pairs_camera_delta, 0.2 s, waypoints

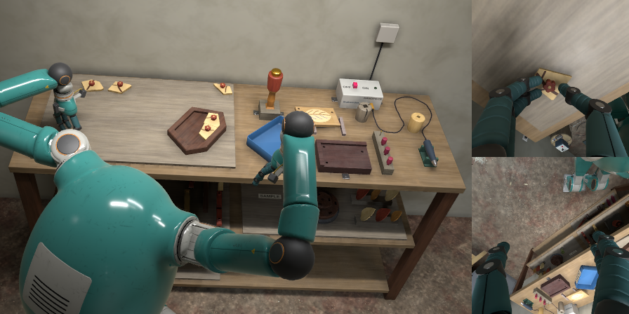R 119 91 1421, -9 68 72, -82 -47 34, 126, tips 0 -75 146, 12 74 147, -12 74 147. L -562 -94 1875, -9 69 72, 75 53 -41, 25, tips 0 21 146, 12 -21 146, -12 -21 147. Base. Camera 2190, 9 -69 -72

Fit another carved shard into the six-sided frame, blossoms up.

L: position x=+0 y=+4 z=+3 rotation rx=+0.2 ry=+0.1 rz=-0.1 grip=-10 thumb thumb_x=+0 thumb_y=-6 thumb_z=+0 index index_x=+0 index_y=+5 index_z=+0 middle middle_x=+0 middle_y=+6 middle_z=+0 | base forward=+0 left=+0 turn_left=+0.0
